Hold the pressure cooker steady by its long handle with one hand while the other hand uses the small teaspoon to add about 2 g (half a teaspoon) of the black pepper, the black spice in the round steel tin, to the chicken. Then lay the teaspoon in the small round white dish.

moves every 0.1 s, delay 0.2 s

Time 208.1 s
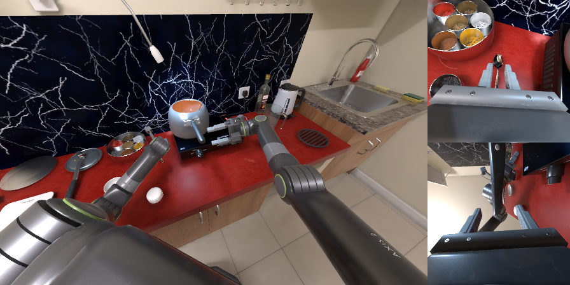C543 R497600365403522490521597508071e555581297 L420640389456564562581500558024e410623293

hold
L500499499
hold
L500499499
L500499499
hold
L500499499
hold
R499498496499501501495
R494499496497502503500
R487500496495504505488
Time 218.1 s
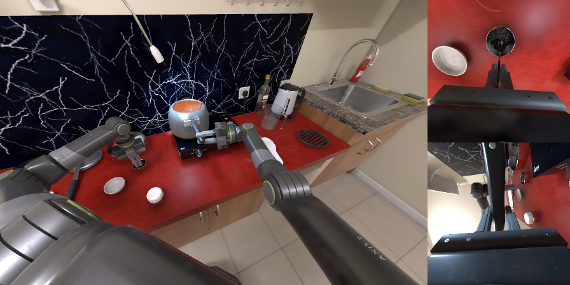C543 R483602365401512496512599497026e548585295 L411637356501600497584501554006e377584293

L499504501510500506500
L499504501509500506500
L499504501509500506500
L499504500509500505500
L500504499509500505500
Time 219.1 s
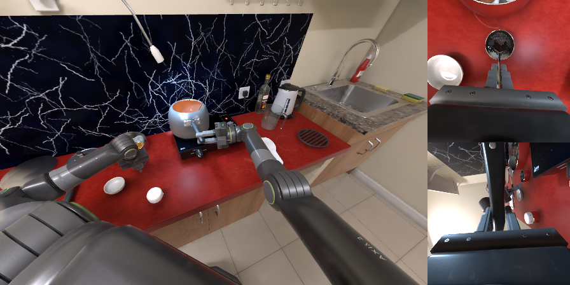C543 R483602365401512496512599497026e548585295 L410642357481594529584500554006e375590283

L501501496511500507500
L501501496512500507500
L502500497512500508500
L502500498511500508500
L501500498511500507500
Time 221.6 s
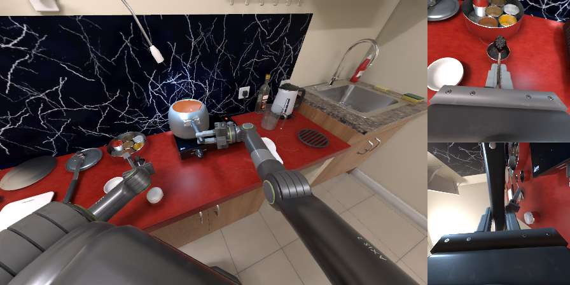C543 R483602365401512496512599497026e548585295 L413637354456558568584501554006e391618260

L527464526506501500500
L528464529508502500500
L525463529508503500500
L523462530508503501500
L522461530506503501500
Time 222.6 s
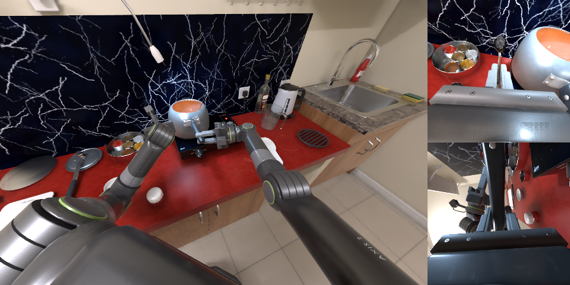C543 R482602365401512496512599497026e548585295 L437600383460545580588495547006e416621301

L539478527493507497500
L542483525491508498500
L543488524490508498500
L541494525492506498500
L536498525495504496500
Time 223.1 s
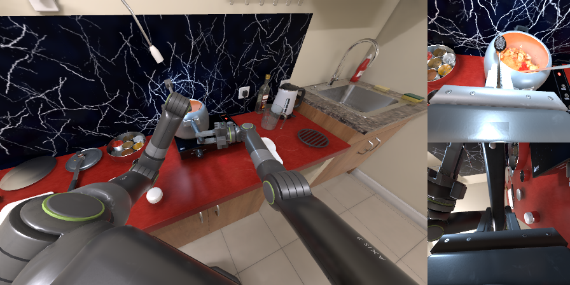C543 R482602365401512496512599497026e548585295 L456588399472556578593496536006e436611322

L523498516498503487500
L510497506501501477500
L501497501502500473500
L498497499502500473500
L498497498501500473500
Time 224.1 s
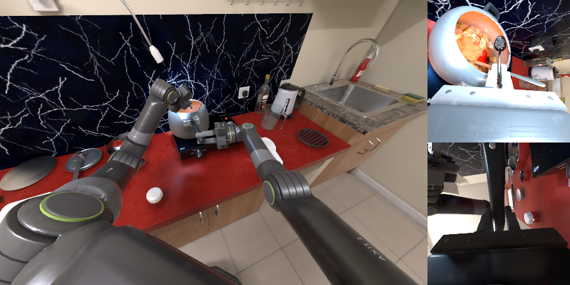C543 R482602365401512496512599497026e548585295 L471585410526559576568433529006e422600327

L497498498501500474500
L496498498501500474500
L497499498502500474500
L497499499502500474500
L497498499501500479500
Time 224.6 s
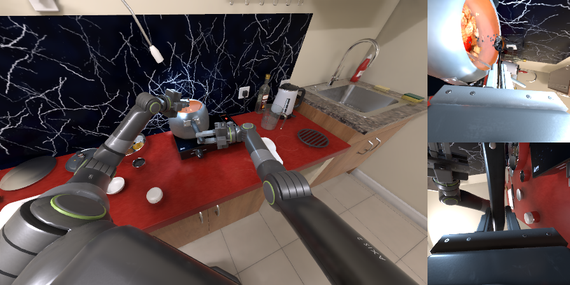C543 R483602365401512496512599497026e548585295 L469585410551537577526407527006e404599316

L498498498501500485500
L499499498501500492500
hold
hold
hold
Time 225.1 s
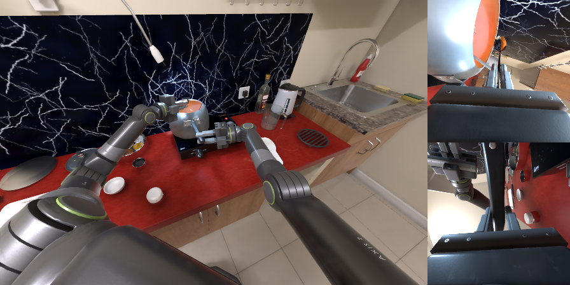C543 R483602365401512496512599497026e548585295 L467585410560520578498403526006e398601309

hold
L501498498
L502498498
L502498498
hold
hold
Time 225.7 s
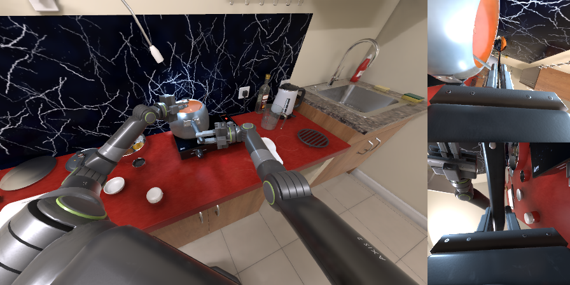C543 R483602365401512496512599497026e548585295 L468585410559520578498403526006e399601309

L501492498
L498485497500499502500
L484485493499496512500
L469490488497492523500
L459498480492492528500
L455507473487493529500
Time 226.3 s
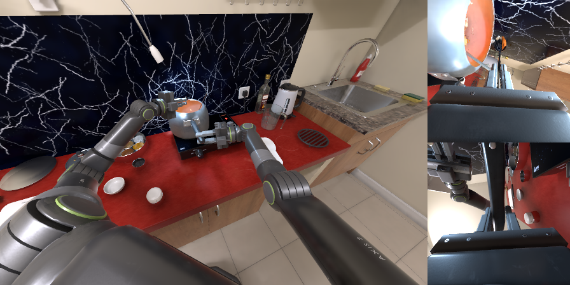C543 R482602365401512496512599497026e548585295 L465580409556525579505404527006e395596310

L453515470482495529500
L454523468479496526500
L458532466476498520500
L463539464474499515500
L469543461474499510500
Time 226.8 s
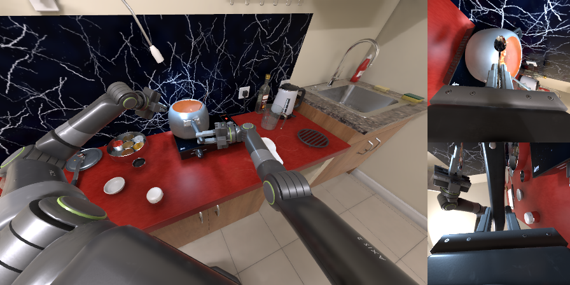C543 R483602365401512496512599497026e548585295 L441586396523566571546428552006e381575306

L473544460475499506500
L475543459476498503500
L477541459476496502500
L477537462477497503500
L478533467479499503500
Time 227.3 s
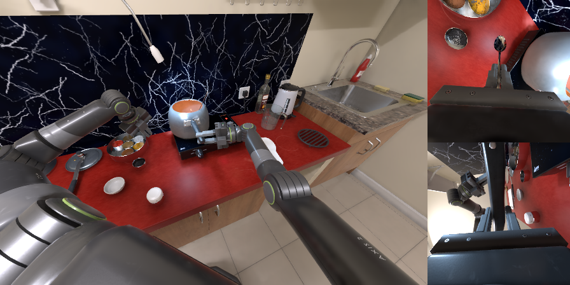C543 R483602365401512496512599497026e548585295 L424609375508594533554468578006e376570300

L483524477484501502500
L490514485489501501500
L496505492494501500500
hold
hold
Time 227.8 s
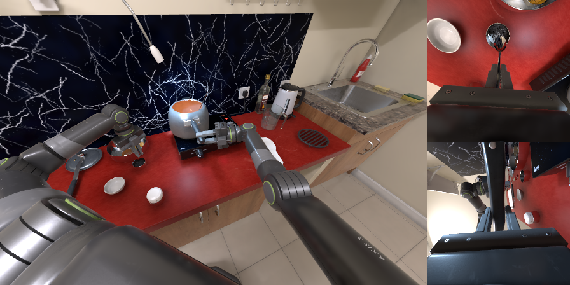C543 R483602365401512496512599497026e548585295 L414625361504600499554499584006e377578297

hold
hold
L499499499
hold
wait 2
L502502498499500498500
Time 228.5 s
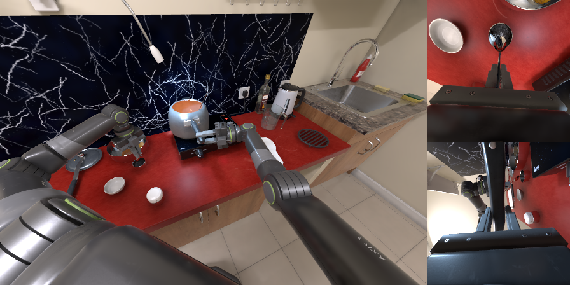C543 R483602365401512496512599497026e548585295 L414626361504600497554500584006e377578297

L503505497497500495500
L504507497496499494500
L503507497496500494500
L500509498497500496500
L496511501499500498500
L496512501499500498500
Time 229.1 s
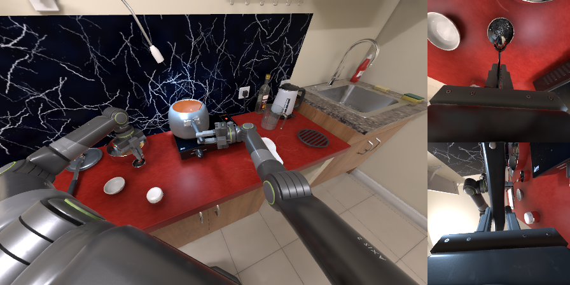C543 R483602365401512496512599497026e548585295 L415629360512599493554500584006e378581297

L498511500
L499508499502500503500
L499504499504500506500
L498502499505500508500
L498502500505500508500
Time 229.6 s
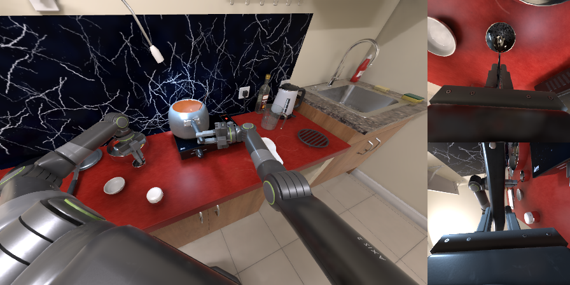C543 R483602365401512496512599497026e548585295 L413636361514599491554500584006e380586297

L499503500506500508500
L499503500506500509500
L498504500506500510500
L498504500506500510500
L498504500506500509500
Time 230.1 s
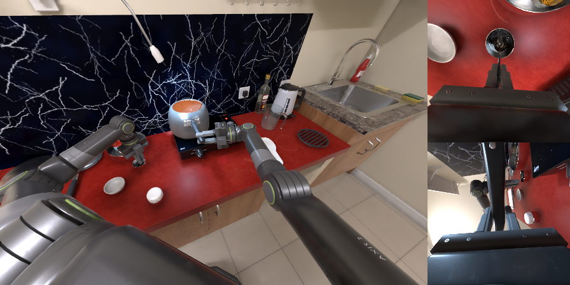C543 R483602365401512496512599497026e548585295 L412638362499600501554500584006e380589295

L498504500506500508500
L498504499506500508500
L499504499506500509500
L501503499506500510500
L502502498506500510500
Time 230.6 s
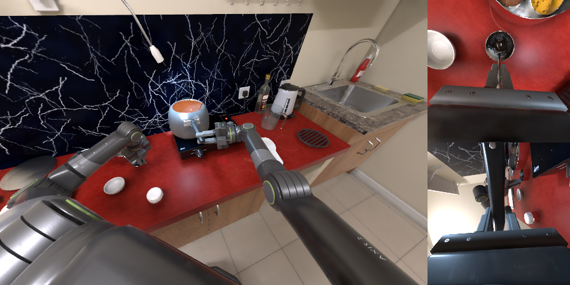C543 R483602365401512496512599497026e548585295 L411641362483598511554500584006e383596293

L502502497506500509500
L502502497506500510500
L502501497507500511500
L503501498508500511500
L502501498508500511500
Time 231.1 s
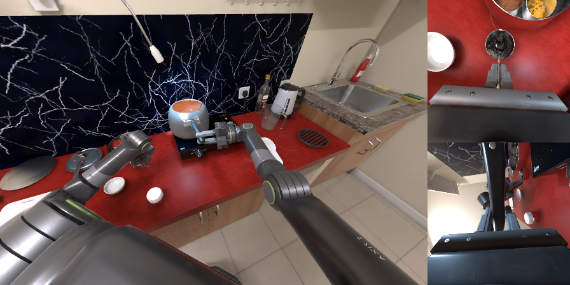C543 R483602365401512496512599497026e548585295 L411643362464591522554500584006e390607291

L501500497507500512500
L502500497507500512500
L502500498507500511500
L501500499507500511500
L501499499507500510500
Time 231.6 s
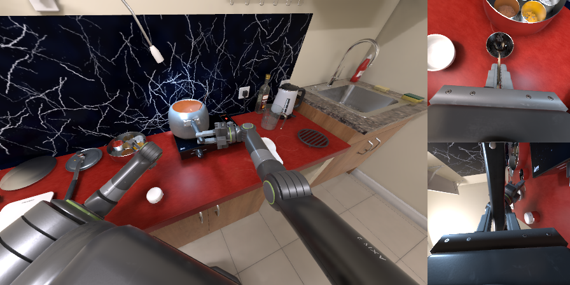C543 R483602365401512496512599497026e548585295 L413644361446577534554500584006e401621285

L503497497506500508500
L504495496504500506500
L505494496503500505500
L505493496503500505500
hold
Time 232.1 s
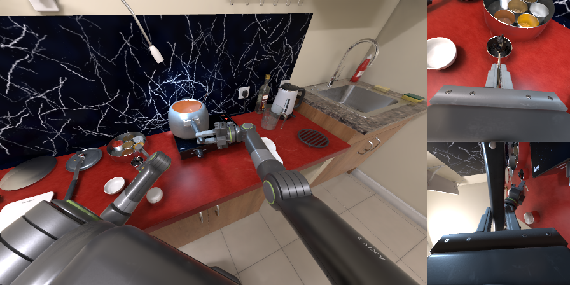C543 R483602365401512496512599497026e548585295 L414643361435563542554500584006e412630278

L501498498501500501500
hold
hold
hold
hold
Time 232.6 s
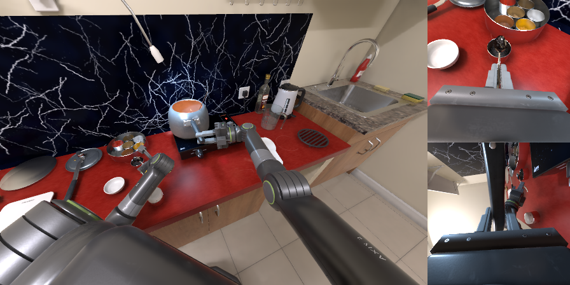C543 R482602365401512496512599497026e548585295 L415642360432559543554500584006e415632277

hold
L500491499
L501482500
L508472507502503500500
L515464515504507501500
L520461524505508502500
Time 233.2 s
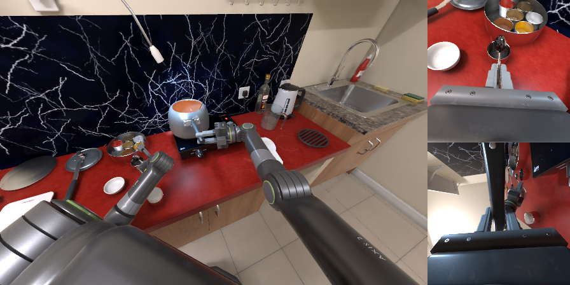C543 R483602365401512496512599497026e548585295 L415639360432559543554500584006e414631279

L523462530506509503500
L524461532506509503500
L523460530506508502500
L523459528505507501500
L524459526504508500500
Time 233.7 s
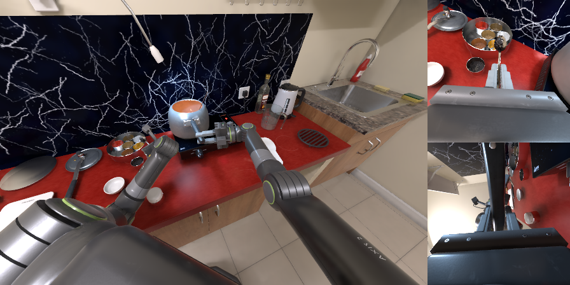C543 R482602365401512496512599497026e548585295 L425619374438552558566495575006e421628293

L527461527502510499500
L529464528500511499500
L532467528498513499500
L536471528495514498500
L540477527492515498500
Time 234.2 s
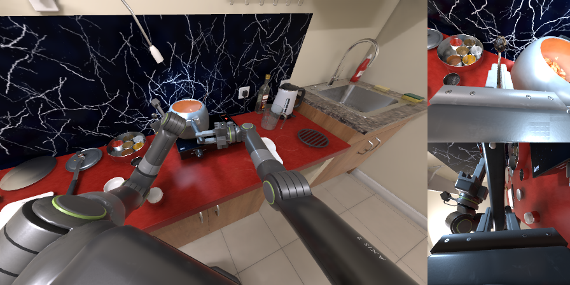C543 R482602365401512496512599497026e548585295 L439598390449550570577492563006e430619312

L544484525491516498500
L547491523491515499500
L545496520493514498500
L533497514497510490500
L518497507501506480500
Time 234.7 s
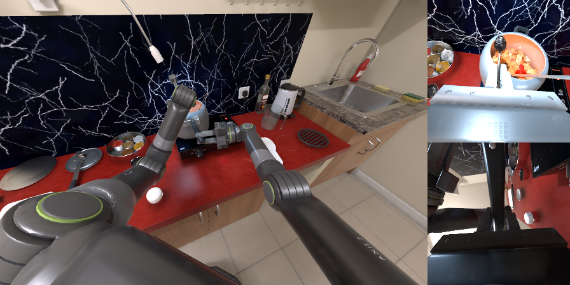C543 R482602365401512496512599497026e548585295 L459587404469560573591496542006e445607328

L506497502502503474500
L500497499502501473500
L498497498502500472500
L498497498501500472500
L498497498501500472500
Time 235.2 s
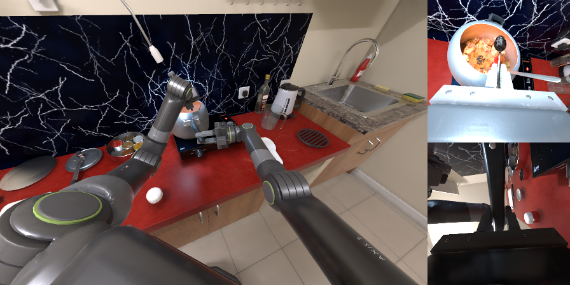C543 R482602365401512496512599497026e548585295 L471586410502566575589464529006e437601330

L498497498501500473500
L498498498501500473500
L498498498501500473500
L497498498502500473500
L497498498502500473500
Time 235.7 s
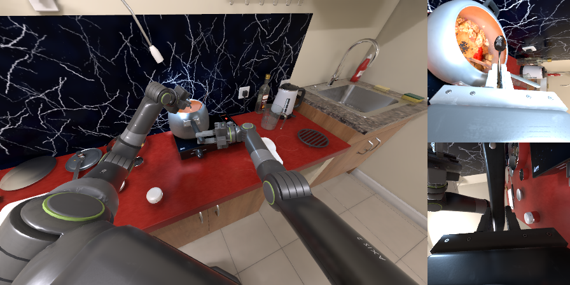C543 R482602365401512496512599497026e548585295 L470585410534555576558424529006e414599323

L497499498502501472500
L497499498502501473500
L497498498501500479500
L498498499501499485500
L500498499501500492500
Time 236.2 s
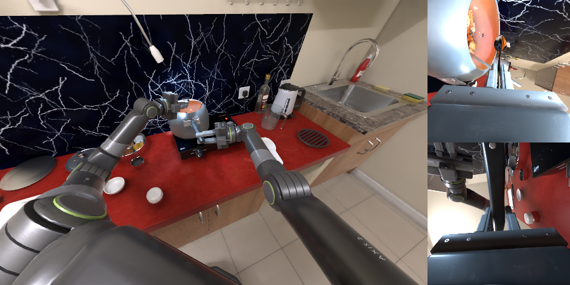C543 R483602365401512496512599497026e548585295 L468585410557529577513404526006e400600312

L501499498
hold
hold
hold
hold
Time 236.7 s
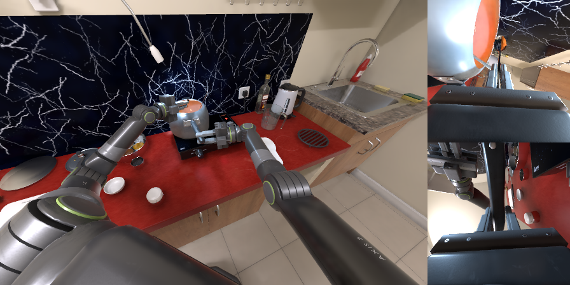C543 R483602365401512496512599497026e548585295 L468585410560520577499403526006e398601309

hold
L501498498
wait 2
L501499498
hold
R500498496500500500534 L501495498
L501487498
L494485495502496507500
L482490491505490519500
R501498496 L469497484504486525500
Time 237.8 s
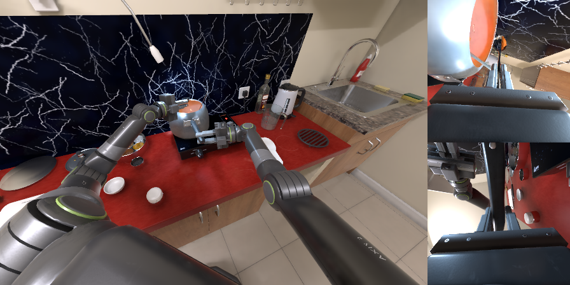C543 R483602365401512496512599497026e548585295 L468584410560520577499403526006e398600310

L457504477501485526500
L451514472495485524500
L451524468488486521500
R505498496 L453530465484487519500
R512497497 L455533462482487517500
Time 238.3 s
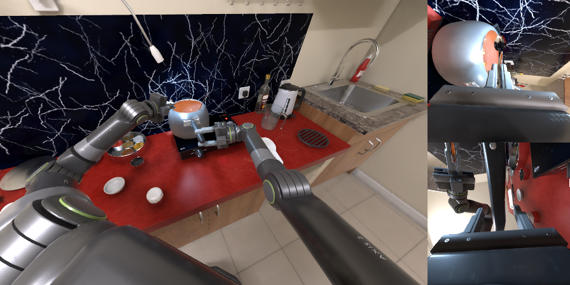C543 R483602365401512496512599497060e548585295 L450584401528538588533410528006e385588304

R522496497501500500503 L458535460481488516500
R532494497 L462537458480489514500
R538491497500500501504 L465537455480490513500
R542488497 L468536452480490512500
R544487494500501502505 L470534449481491511500
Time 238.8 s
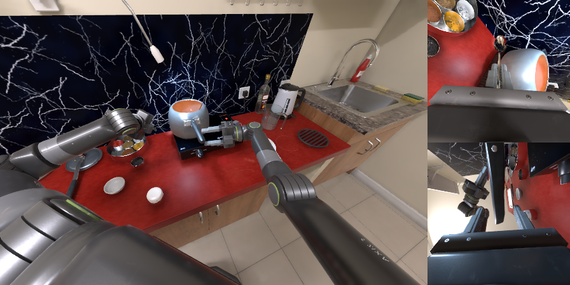C543 R491601366401512496513599498060e553588294 L426602381493568573547438563006e374573295

R545486491 L473533446481492511500
R544486488 L475530444482492510500
R543487486500499500500 L477528443483493510500
R536491486500499499500 L478527445485494510500
R525494488500499499500 L479526449487495510500
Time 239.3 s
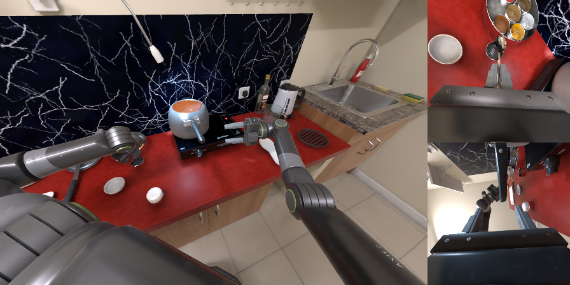C543 R513595364401511497511599497065e566594291 L412619357469583547545470584006e370570287

R513497492 L482522460490495509500
R505498496 L487516473493496506500
L493509485496498503500
L498503493
hold
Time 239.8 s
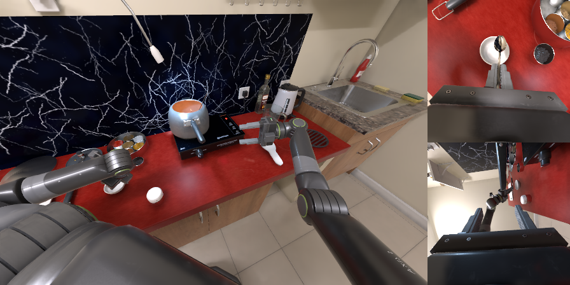C543 R527592359401512496512599497065e573597289 L401632333450584524539497592006e369581276

hold
L500499499
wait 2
R500498496 L499499499
hold
L499499499
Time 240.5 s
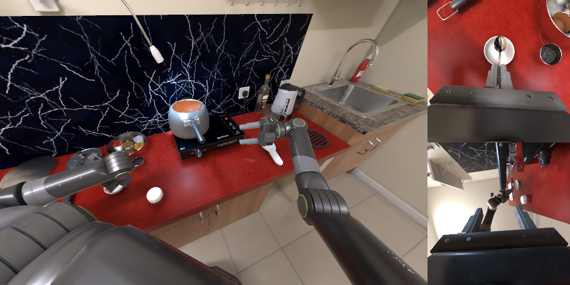C543 R527592359401512496512599497065e573597289 L400634330449583521538500592006e369582275

hold
L500499499
hold
L501503498
L501509498
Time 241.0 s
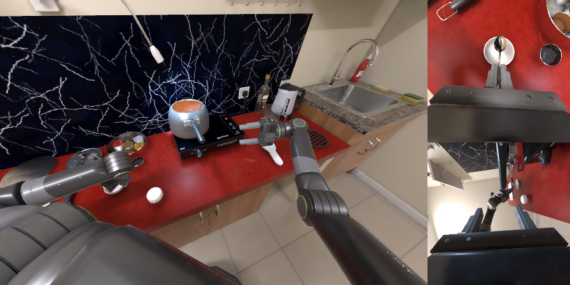C543 R527592359401512496512599497065e573597289 L399634330449583521538500592006e369581275

L501515498
L502519498
L502517498
L501512499
L501507499
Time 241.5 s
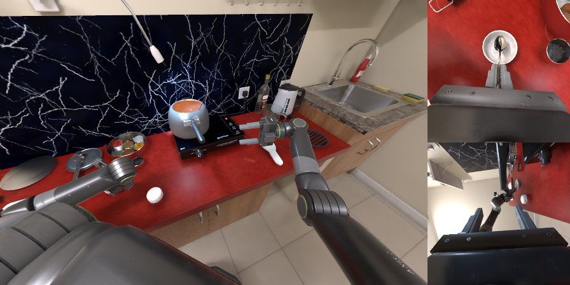C543 R527592359401512496512599497065e573597289 L400641330449583521538500592006e373593270

L501504499
L500502499
L500500499500500500514
hold
hold
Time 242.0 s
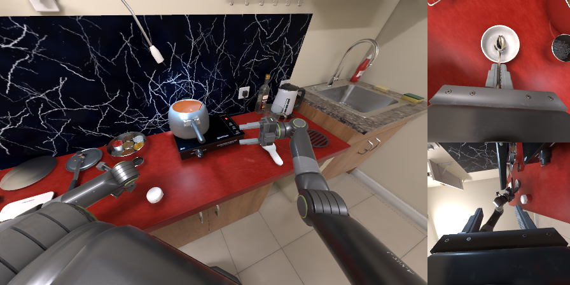C543 R527592359401512496512599497065e573597289 L400645330449583521538500592006e376600267

hold
hold
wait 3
L500492499
L500484499
L501475501500501500500
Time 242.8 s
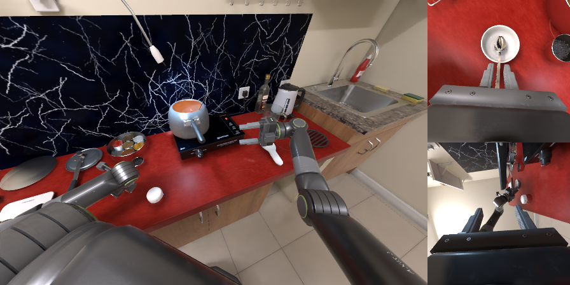C543 R527592359401512496512599497065e573597289 L400645330449583521538500592020e376600267

L501471507500502500500
L500479526500507499500
L500492545501512499497
L501500554501515500500
L501501556501516501500
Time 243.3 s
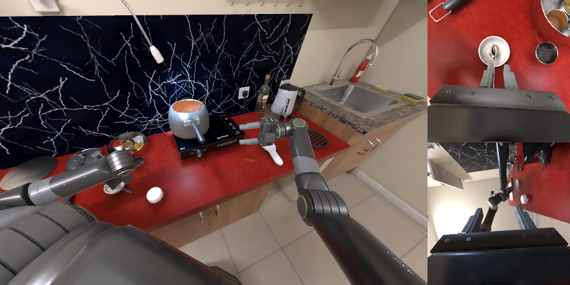C543 R527592359401512496512599497065e573597289 L400634336450584524543500590020e370584277

L501500552502515501500
L501499545502514502500
L501499532501511502497
L501499519501507502500
L500499508
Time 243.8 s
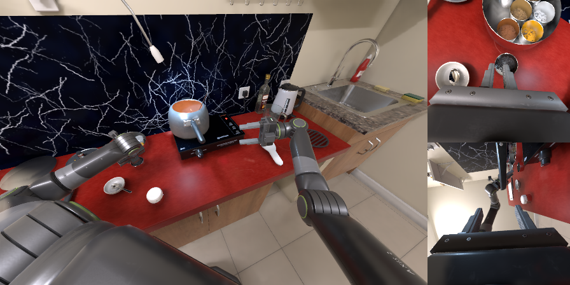C543 R527592359401512496512599497065e573598288 L400635364458583537566500576017e378593286

hold
hold
hold
hold
hold
L501499498
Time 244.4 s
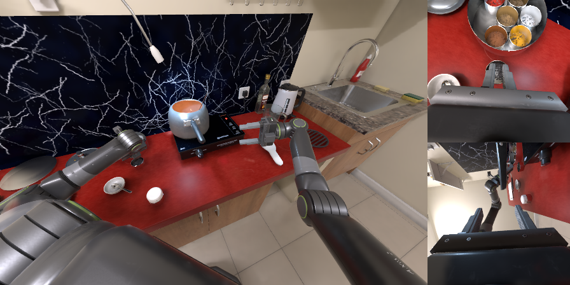C543 R527592359401512496512599497065e573598288 L400635370459582540570500571014e380595288

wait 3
L500506499
L500513499500501499500
L500519498
L499521498
L500518499
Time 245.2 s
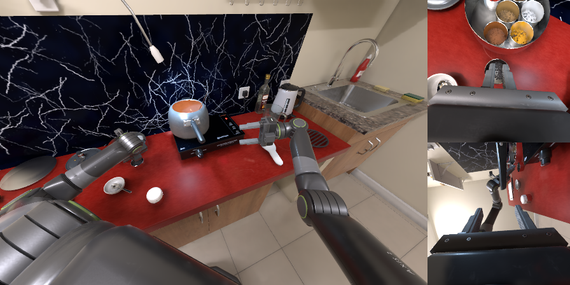C543 R527592359401512496512599497065e573598289 L400638370459582540570500571014e381598287

L501513499
L501510499
L500507499
L500503499
L500500498500500500531
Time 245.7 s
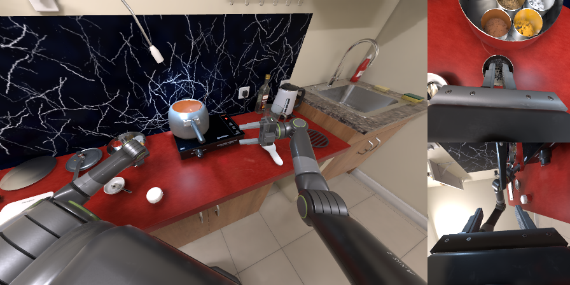C543 R527592359401512496512599497065e573598289 L400647370460582540571500571014e385605284

hold
hold
hold
hold
hold
hold
